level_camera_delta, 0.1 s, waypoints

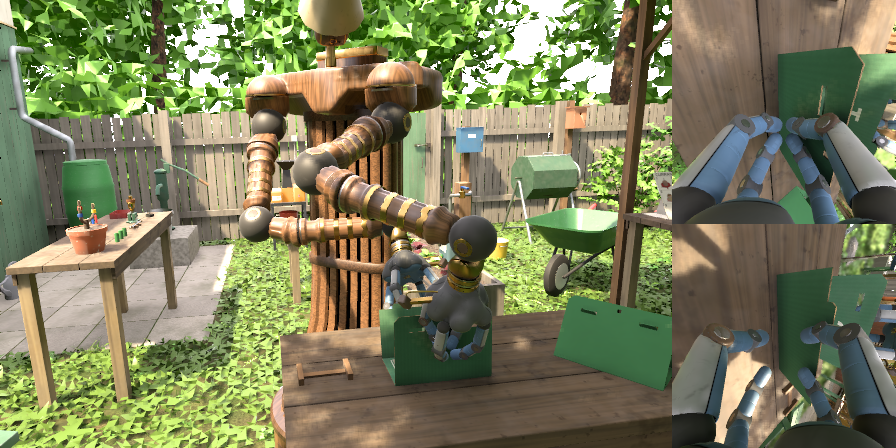R 192 473 1088, 10 68 -73, -64 -52 -57, 69, tips 0 -43 179, 46 -1 179, -1 46 179, -42 0 178. L 222 460 879, -5 93 37, -79 -26 55, 15, tips 0 18 179, 18 0 179, 0 -17 179, -18 0 179. Base. Camera 552, -1 21 98, 100 3 0

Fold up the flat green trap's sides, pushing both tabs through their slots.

R504506476491500498510t500494500i510500500m501504500r493500500 L498525520501500500501t500500500i500500500m500499500r500501499 B500500500
